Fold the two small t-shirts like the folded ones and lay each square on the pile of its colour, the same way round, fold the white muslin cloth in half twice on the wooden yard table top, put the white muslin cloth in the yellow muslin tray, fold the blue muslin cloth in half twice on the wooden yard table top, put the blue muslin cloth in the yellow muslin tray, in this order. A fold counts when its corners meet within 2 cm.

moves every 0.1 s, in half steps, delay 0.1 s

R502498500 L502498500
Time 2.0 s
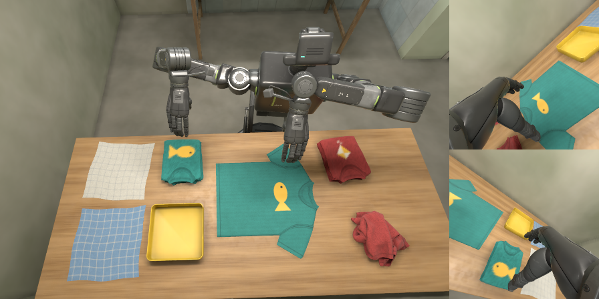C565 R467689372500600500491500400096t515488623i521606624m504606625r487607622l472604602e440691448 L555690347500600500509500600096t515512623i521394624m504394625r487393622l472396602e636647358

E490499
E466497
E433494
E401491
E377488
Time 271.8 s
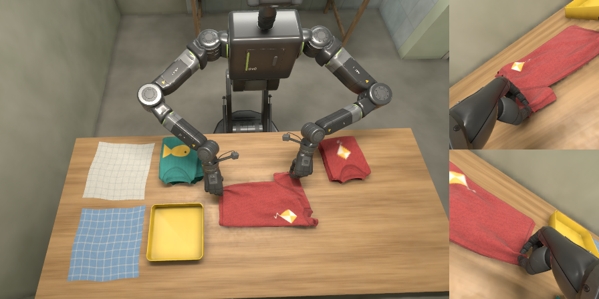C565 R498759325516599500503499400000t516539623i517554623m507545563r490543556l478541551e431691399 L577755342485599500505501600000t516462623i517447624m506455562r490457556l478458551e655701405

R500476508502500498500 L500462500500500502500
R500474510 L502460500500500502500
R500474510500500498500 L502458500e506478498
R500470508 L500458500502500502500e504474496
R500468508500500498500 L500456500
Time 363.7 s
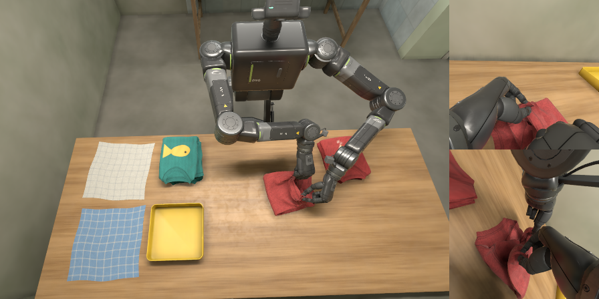C565 R580745337471595488537500407000t515539623i516557624m507545562r490543556l478542551e505685361 L585745313430571492488499599000t516462624i516446625m507455563r490457556l478458551e666700400

R520528507e526552513 L520528507500500502500
R518528507498500502500e523550515 L518526507500500502500
R516526507e521546517 L516526507
R516524507e519544517 L514524507500500502500
R508514504e512526510 L508512504
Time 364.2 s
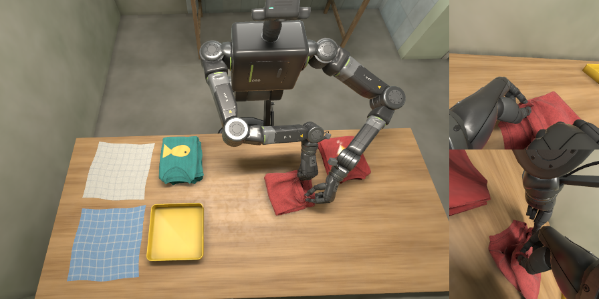C565 R585753339468594488537500407000t515539623i516557624m507545562r490543556l478542551e511698364 L590753314429570492488500599000t516462624i516446625m507455563r490457556l478458551e668702403

Re506512504
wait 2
R498498502
hold
R496498502 L496498502
R494500502 L494498502
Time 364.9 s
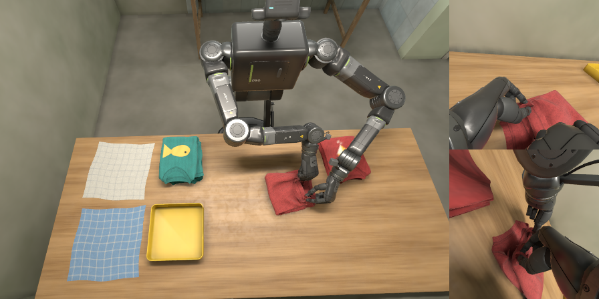C565 R586755339469594487537500407000t515539623i516557624m507545562r490543556l478542551e512702365 L591754314428569492488500599000t516462624i516446625m507455563r490457556l478458551e668703404

hold
hold
hold
R496504502 L498504500
R494512502e500520506 L498512500
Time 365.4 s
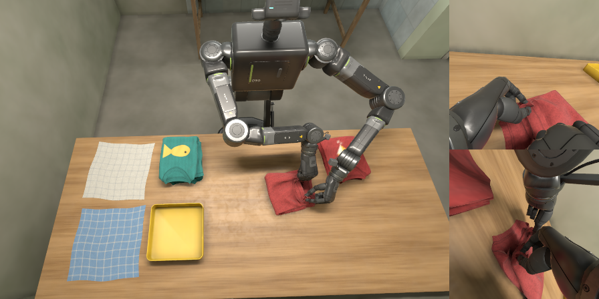C565 R586755339469594487537500407000t515539623i516557624m507545562r490543556l478542551e512702365 L591754314428569492488500599000t516462624i516446625m507455563r490457556l478458551e668703404

R494514504e498528508 L496514500
R494510504e500522506 L496508500
R496506502e502512504 L498504500
R496502502e502506502
Lt500490497i501508497m500500502r500501502l500501501
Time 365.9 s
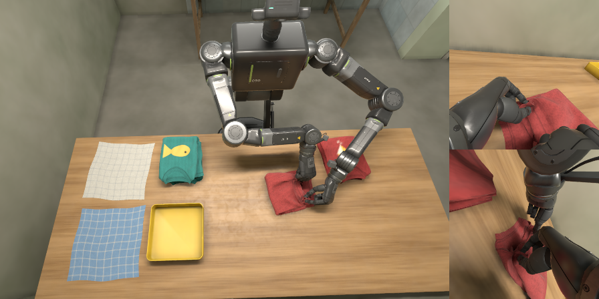C565 R585758339469594487537500407000t515539623i516557624m507545562r490543556l478542551e511707367 L590757314428569492488500599000t516462624i516446625m507455563r490457556l478458551e667704403

R496498504 L498498500t500497499i500501499m500501507r500501503l501502505
Lt499501500i499496500m500501506r500502508l501503506
R498498502 Lt499502500m499501508r500502507l501502507
R498498502500500502500 Li499497500
Lt500504500i500496500r500501503
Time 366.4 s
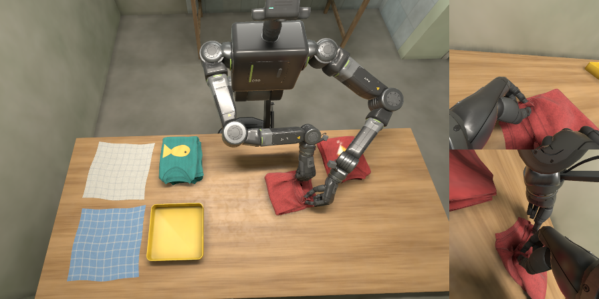C565 R585758339469594487537500407000t515539623i516557624m507545562r490543556l478542551e511707367 L591757313428569492488500599000t515464624i516443625m506457572r490459564l479461558e667704403

R498498502500500500500t501505499i501495498m500500502r500499502l500499501 Lt500504500i499496500m500500502
Rt500498501i500501500m500499504r500499503l501498505 Lt500503500r500500501
Rt499493501i499505501m500499510r500498508l501497506
Rt499492501i499505501m500499506r500499505l501499507
Rt500493501i499504501
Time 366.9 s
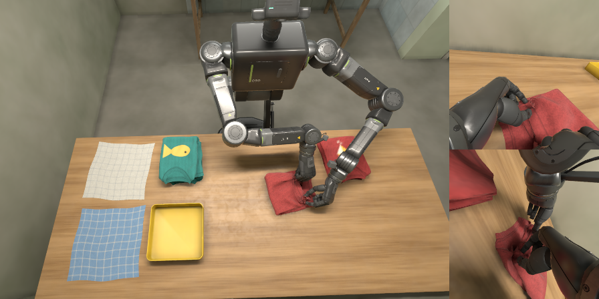C565 R585758339468594488537500407002t515535624i516560625m507543569r490541562l479539556e511707367 L591757313428569492488500599005t515468624i515439625m506456575r490460566l479461559e667704403

Ri499505501m500500502r500500502 Lt500503500i499497500
R498498504t500495500i499507500r500500502l500500501 Lt500504500i499496500
Ri499507500r500500502
Ri500503500m499500502r500500502 Li500497500
Rt500498500 Lt500502500i500497500
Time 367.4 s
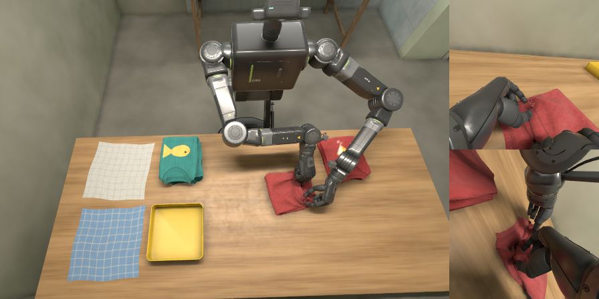C565 R585758340468594488537500407013t515528624i515568625m507543572r490541565l479539559e511707367 L591757313428569492488500599010t515471624i515436625m506456575r490460566l479461559e667704403

R498498502t500496500i500502500m500500502 Lt500504500i500495500
hold
hold
Rt500498500i500502500 Lt501503500i500497500
R498498504t500497500i500503500
Rt501497500 Lt500502500
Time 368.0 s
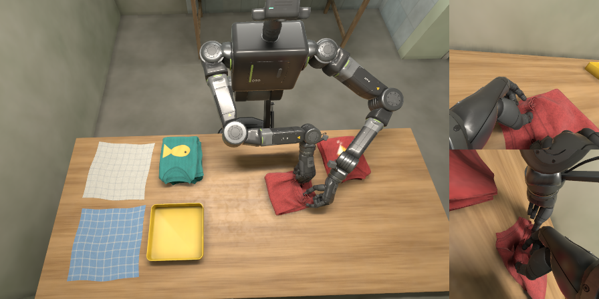C565 R585758340468594488537500407019t514524624i515570626m507543574r490540566l479539559e511707367 L591757313428569492488500599017t515475624i515431625m506456575r490460566l479461559e667704403

hold
Rt500498500i500502500 L498498500t500502500i500498500
Rt500498500
hold
hold
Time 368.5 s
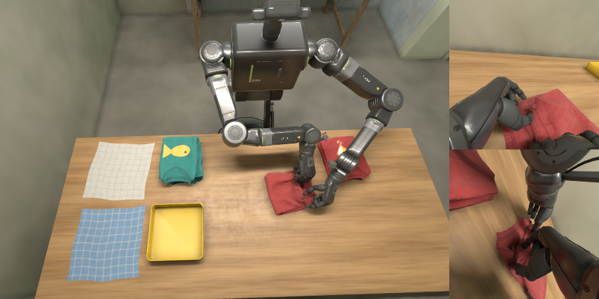C565 R585758340468594488537500407024t515520624i515574626m507543574r490540566l479539559e511707367 L591757313429569492488500599021t515478624i516428625m506457575r490460566l479461559e667704403

hold
hold
R504480502500500498500 L508482506500500498500
R510464504500500496500 L518464509500500496500
R512456506502500494500 L520458509
R508460504502500494500 L516462507500500496500
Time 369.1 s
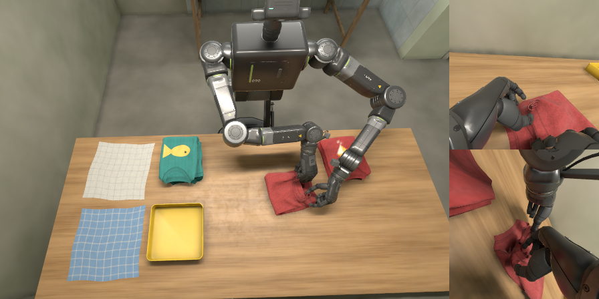C565 R586754340470595488537500407025t515519624i515574626m507543574r490540566l479539559e511706366 L593753314430571492488500599022t515479624i516427625m506457575r490460566l479461559e669702404

R502466502502500494500 L508468504500500494500
R494474500502500492500 L502472502500502494500
R484478499504502490500e478488491 L498476500500506494500
R476478497504504488500e470480487 L498478500500510494500t500499500i500501500
R468476495504508488500e461474484 L498476498500516494500t500496500i500502500m500500499
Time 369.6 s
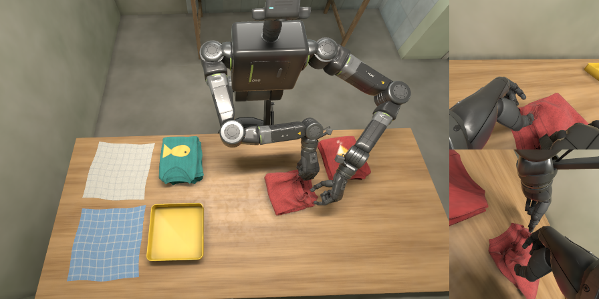C565 R586747340477597491536500407025t515519624i515574626m507543574r490540566l479539559e509703365 L595746314433574494491500600022t515479624i516427625m506457575r490460566l479461559e670698405

R460480494505510486500e453476484 L498478500500522492500t500499500i500501500
R452480494505512484500e442486488 L498478498500526492500t500497500i500501500
R444480492507512484500i500501500 L496480498500528490500t500493499i500506499m500500498r500500498l500499498
R440482490507514484500 L496480496498532490500t500499500i499500500m500500501r500499500l500499500
R436486489505516482500t500499500 L496482496498534490500t500496499i500504499m500500499r500500499
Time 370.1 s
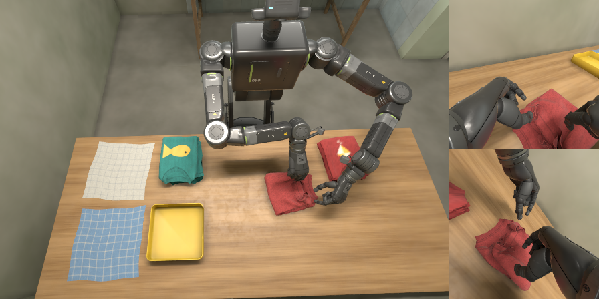C565 R574742338489599497527500404025t515519624i515575626m507543574r490540566l479539559e495699362 L596741314439579508512499599014t515473624i516431625m506457573r490460565l479461558e669695402

R436488491505518482500 L496486498498534492500t500503501i500499501m500500502r500500501l500500501
R440490492505520484500 L496488498496534492500i500500501m500500501
R448494494503520484500 L496492498496532492500t500499500i500501500m500500501
R454498494503520486500i500501500e456508508 L494494498496528492500t500500499i500501500e479498473
R456498492503522486500 L490496498496526492500t500500499
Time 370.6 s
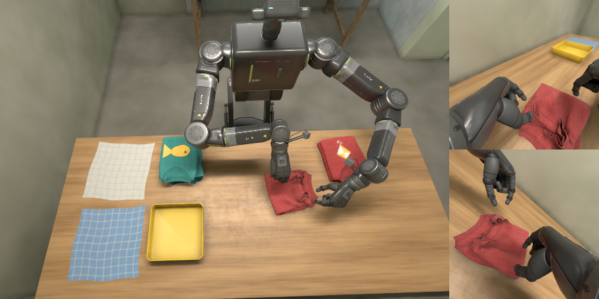C565 R560740336505600501510500401026t515518624i515575626m507543574r490540566l479539559e477703363 L595739313449583523541500591014t515474624i516432625m506457574r490460566l478461559e664696395

R456498492505526486500t500499500 L488496498496526492500t500501500i500501500
R456500494505528486500 L482498497496526494500t500497500i500503499
R456500494505530486500 L480498497494526494500t500500501i500502500
R456502494507532486500 L478498499494526494500t500499500i500502500
R458502494507534486500 L476498499494526494500t500495499i500506499m500500498r500500498l501500499
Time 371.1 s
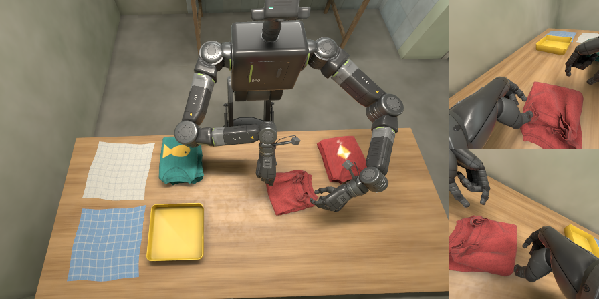C565 R549740334518598502485504401027t515518624i515576626m507543574r490540566l479539559e467707367 L592739312461587530562500579013t515473624i516433625m506457574r490460566l478461559e658696388

R462504494507534486500 L474498497496524494500t500499500i499500500m500499500r500500501l501500500
R466504495507534486500e484510509 L474500497496524494500t500496499i500503499m500499500r500500499
R470502497506536488500 L474500499494522496500t500501501i500499501m500500501r500500501
R474502497506534488500t500499500i500501500 L474500501494522496500t500498500i500502500
R480504499506534490500 L478498499496520496500t500501501i500499501m500500501
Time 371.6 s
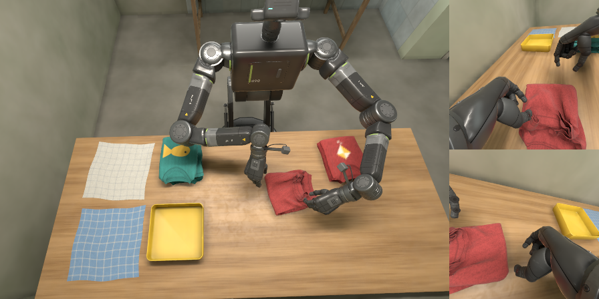C565 R541741332531595500456514411027t515518624i515576626m507543574r490540566l479539559e462710370 L586740312472590534577500563009t515470624i516436625m506456574r490460565l479461559e650697381

R486506499506532490500 L480498499496518498500t500497499i500502499
R494504502506530490500 L482500501496518498500t500501500i499500500e477492483
R496504502506528492500 L484500501496516498500t499500500
R500506504504526492500e508498496 L486500501496514498500t500496499i500503499m500500499r500500499
R502508504504526492500e502486494 L486502501496514498500t500500501i500501500m499500500r500500501
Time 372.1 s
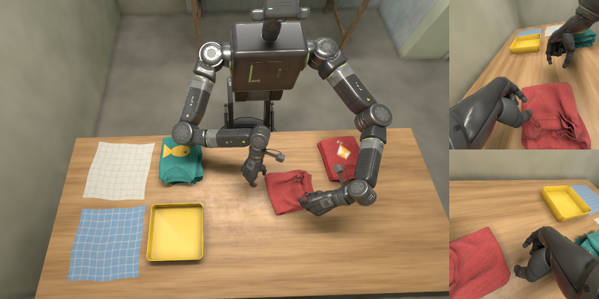C565 R539743332538592496435524428028t515517624i515577626m507543574r490540566l479539559e463715371 L582740311480592535587500550009t515470624i515436625m506456574r490460566l479461559e643696376

R502510504506524492500e500484494 L488502504496514498500t500498500i500502500m500500499r499500500
R502512504506522490500e502488494 L490504504498512498500t501495499i501506499m500500498r500500498l500500498
R504514506504522490500e504500498 L490506504498510498500t500501500i500499500m500500501r501500500l500500501
R504514506504522490500 L490504504498510498500i500498501r500500501l500500501
R506512506504520490500 L490502504498510500500
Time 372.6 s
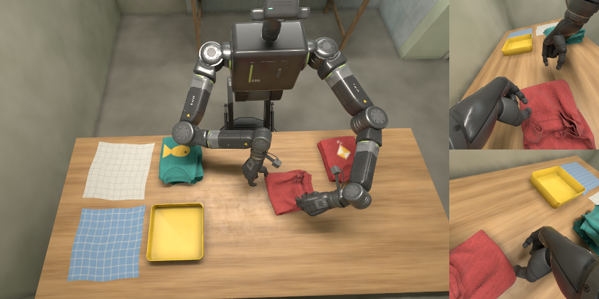C565 R540747332544589491423533445028t515517624i515577626m507543574r490540566l479539559e464712370 L579742312486593534592500539003t515466624i516439625m506457574r490460565l479461559e639696374

R506514506504520492500 L490504504496510500500
R508514506504518492500 L492504504498508500500
R510514506504518490500 L492504504498508498500
R512514508504518490500 L492504504498508498500
R512514508504518492500 L492504504498506500500
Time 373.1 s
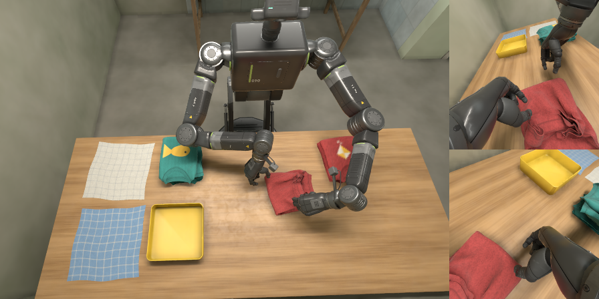C565 R542751333550586486418541460028t515517624i515577626m507543574r490540566l479539559e467717372 L577743312489594534595500532007t515469624i516437626m506456575r490460566l479461560e635696372

R512514506502516492500 L494504504498506500500
R512512506502514492500 L494504504498506500500
R508506506502510494500
hold
L498498502
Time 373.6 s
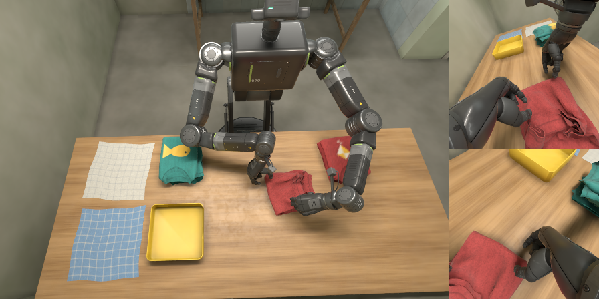C565 R545754335553583482417547472028t515517624i515577626m507543574r490540566l479539559e470722373 L576745312490594533596500527007t515469624i516437626m506456575r490460566l479461560e633697371

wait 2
R500500502
R504504502
R506508504
R508510504
R510510504
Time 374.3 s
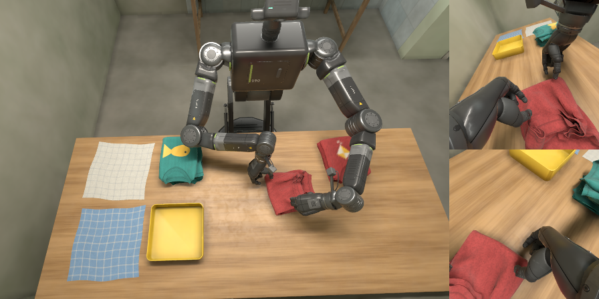C565 R546755335553583482417547472028t515517624i515577626m507543574r490540566l479539559e471722373 L576745312490594533596500528007t515469624i516437626m506456575r490460566l479461560e633697371

R510512506
R508512506e504500498
R506512504
R504508500
R504506502
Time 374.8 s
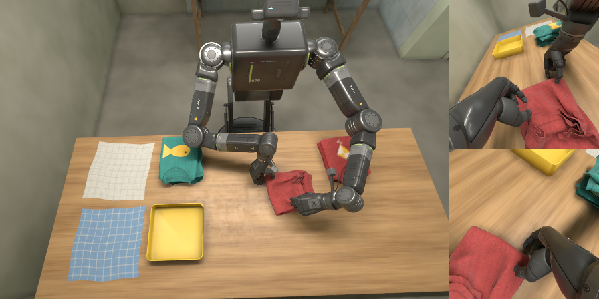C565 R549758335553583482417547472028t515517624i515577626m507543574r490540566l479539559e472723373 L576745312490594533596500528007t515469624i516437626m506456575r490460566l479461560e633697371

R502504502
R500504502
hold
hold
hold
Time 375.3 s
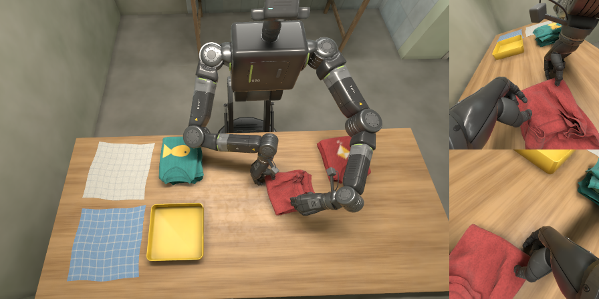C565 R549760335553583482417547472028t515517624i515577625m507543574r490540566l479539559e473724374 L576745312490594533596500528007t515469624i516437626m506456575r490460566l479461560e633697371

R502500502t500501500i500498500
R504502502t501506500i501494499m500500499r500500499l500500499
R506502504t501511499i501490498m500500497r500500497l500500497
R506500504i501491499l501500497
R504500502t501511498i501490498m500500497r500500497
R504500502t501511498i501490498m500500497r500500497l501501498
